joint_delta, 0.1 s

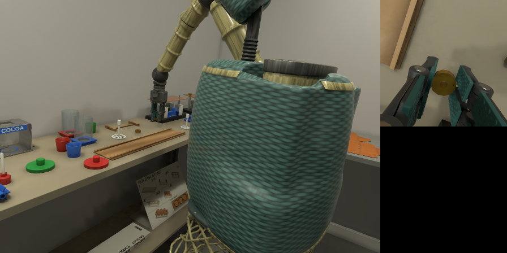R joints 149 -12 5 111 12 -37 -114, 679 -101 64, 0 -1 -100, 91 41 0, 27. Torso joints 539. Base. Camera -460 670 404, 72 -64 -26, -64 -76 10

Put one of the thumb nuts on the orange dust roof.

R524546513468430443385474 B500500500
